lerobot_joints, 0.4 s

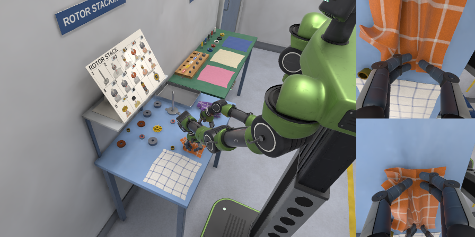R joints 18 -11 95 15 -48 155, 437 -314 16, -2 0 -100, -100 -1 2, 13, tips 0 -15 143, 12 16 145, -12 15 145. L joints -39 34 35 24 -100 36, 441 -122 16, 2 0 -100, -100 0 -2, 13, tips 0 15 143, 12 -16 145, -12 -16 145. Torso joints 748. Base. Camera 149 736 1153, 30 -65 -70, -90 -44 2
{"right_j1.pos": 17.8, "right_j2.pos": -10.5, "right_j3.pos": 94.6, "right_j4.pos": 15.2, "right_j5.pos": -47.8, "right_j6.pos": 155.1, "right_grip.pos": 11, "right_thumb_x.pos": 0.0, "right_thumb_y.pos": -14.8, "right_thumb_z.pos": 143.2, "right_index_x.pos": 11.5, "right_index_y.pos": 15.8, "right_index_z.pos": 145.1, "right_middle_x.pos": -11.5, "right_middle_y.pos": 15.4, "right_middle_z.pos": 145.4, "left_j1.pos": -38.7, "left_j2.pos": 33.8, "left_j3.pos": 35.1, "left_j4.pos": 23.6, "left_j5.pos": -99.8, "left_j6.pos": 36.4, "left_grip.pos": 10, "left_thumb_x.pos": 0.0, "left_thumb_y.pos": 14.5, "left_thumb_z.pos": 143.1, "left_index_x.pos": 11.5, "left_index_y.pos": -15.6, "left_index_z.pos": 145.2, "left_middle_x.pos": -11.5, "left_middle_y.pos": -15.7, "left_middle_z.pos": 144.9, "t1.pos": 747.6, "forward.pos": 0.0, "left.pos": 0.0, "turn_left.pos": 0.0}

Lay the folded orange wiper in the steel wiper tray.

{"right_j1.pos": 17.9, "right_j2.pos": -10.4, "right_j3.pos": 93.9, "right_j4.pos": 15.4, "right_j5.pos": -47.4, "right_j6.pos": 154.8, "right_grip.pos": 0, "right_thumb_x.pos": 0.0, "right_thumb_y.pos": -3.6, "right_thumb_z.pos": 140.2, "right_index_x.pos": 11.5, "right_index_y.pos": 5.6, "right_index_z.pos": 142.1, "right_middle_x.pos": -11.5, "right_middle_y.pos": 5.8, "right_middle_z.pos": 142.7, "left_j1.pos": -38.8, "left_j2.pos": 34.0, "left_j3.pos": 33.9, "left_j4.pos": 23.5, "left_j5.pos": -99.0, "left_j6.pos": 36.1, "left_grip.pos": 0, "left_thumb_x.pos": 0.0, "left_thumb_y.pos": 2.6, "left_thumb_z.pos": 139.4, "left_index_x.pos": 11.5, "left_index_y.pos": -4.7, "left_index_z.pos": 142.6, "left_middle_x.pos": -11.5, "left_middle_y.pos": -5.5, "left_middle_z.pos": 142.4, "t1.pos": 747.4, "forward.pos": -0.2, "left.pos": 0.0, "turn_left.pos": 0.0}
